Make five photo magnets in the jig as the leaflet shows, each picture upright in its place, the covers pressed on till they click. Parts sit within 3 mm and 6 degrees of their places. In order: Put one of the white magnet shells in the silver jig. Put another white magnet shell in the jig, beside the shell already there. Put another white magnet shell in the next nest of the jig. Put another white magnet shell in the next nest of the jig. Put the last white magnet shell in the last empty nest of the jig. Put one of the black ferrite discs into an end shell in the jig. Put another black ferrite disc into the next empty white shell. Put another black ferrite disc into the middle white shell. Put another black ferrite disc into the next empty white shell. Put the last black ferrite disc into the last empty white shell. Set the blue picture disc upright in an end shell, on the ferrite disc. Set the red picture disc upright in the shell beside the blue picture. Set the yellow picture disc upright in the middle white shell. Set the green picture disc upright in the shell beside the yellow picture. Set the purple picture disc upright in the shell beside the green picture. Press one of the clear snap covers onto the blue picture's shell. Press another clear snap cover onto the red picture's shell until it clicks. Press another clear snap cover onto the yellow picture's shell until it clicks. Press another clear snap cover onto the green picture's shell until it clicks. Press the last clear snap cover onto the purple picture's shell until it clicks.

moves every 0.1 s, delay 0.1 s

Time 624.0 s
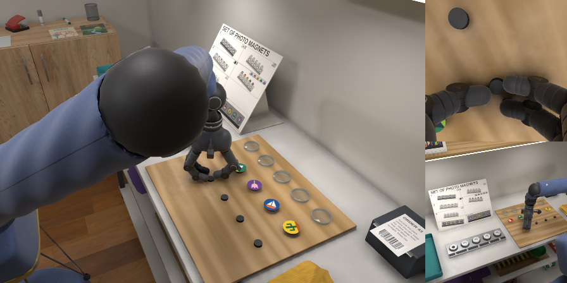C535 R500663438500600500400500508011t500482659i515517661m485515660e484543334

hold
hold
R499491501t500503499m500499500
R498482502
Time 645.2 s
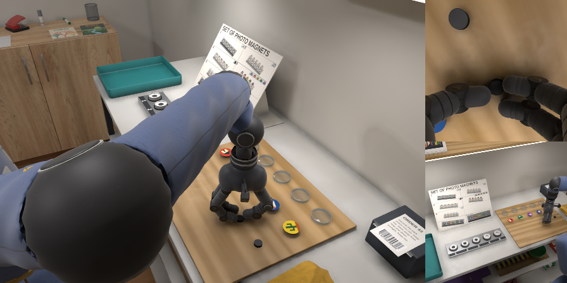C535 R519663400500600500400500507010t500483658i515516660m485513659e476552302

R498482502e495492501
R493475512m500499500e495486508
R488472524e498484517
R483477536e502484526
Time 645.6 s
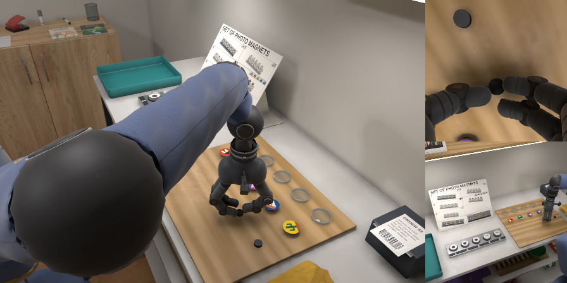C535 R518656402500600500400500507009t500483659i515516661m485513659e474548303

R478485543e506486532
R476492546e508489535
R477495547e508491536
R477497547e508494536
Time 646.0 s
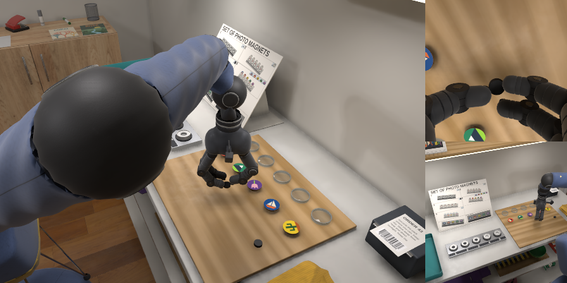C535 R510649420500600499400500507009t500483659i515516661m485512659e476540318

R476498547e509495537
R476499547e508495538
R477498547e507496539
R477499547e506498540
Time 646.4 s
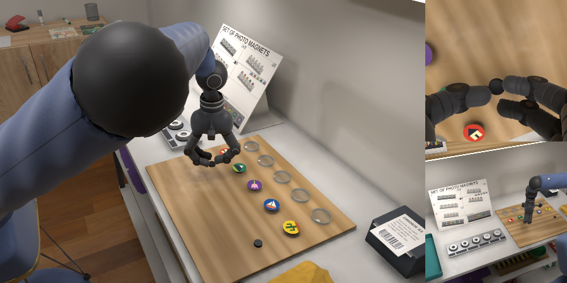C535 R500649441501600499400501507009t500483659i515516661m485512659e479536336

R477499547e504498540
R476499547e503499541
R476498548t500503499i500495498e502499542
R477498546e501500542
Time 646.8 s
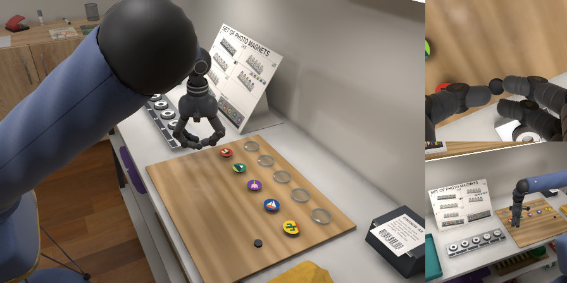C535 R490649462500600499400500507009t500483659i515516661m485512659e480534356

R477499547e499500543
R476499548e498501544
R476499548e496502544
R476499546e495503543
